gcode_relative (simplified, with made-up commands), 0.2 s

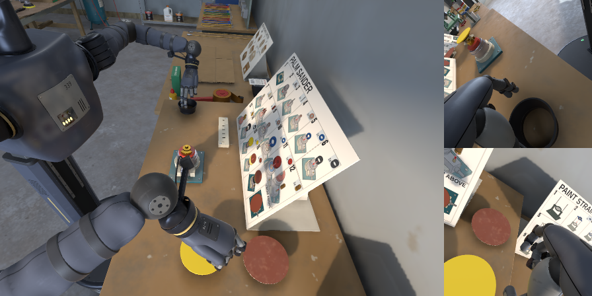R 602 -238 153, 0 0 -100, 100 0 0, 38, tips 15 11 114, 15 84 115, 6 43 74, -10 40 66, -21 39 59. L 306 448 68, 0 0 -100, -9 100 0, 96, tips 15 12 123, 24 -105 124, 6 -106 126, -10 -40 66, -22 -39 59. Base. Camera 624 -430 656, -10 70 -70, 98 20 6

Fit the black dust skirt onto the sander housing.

T1 G91 G1 X0.0 Y0.0 Z0.0 A0.0 B0.0 C0.0 S37.9
T2 G91 G1 X0.1 Y0.1 Z-11.1
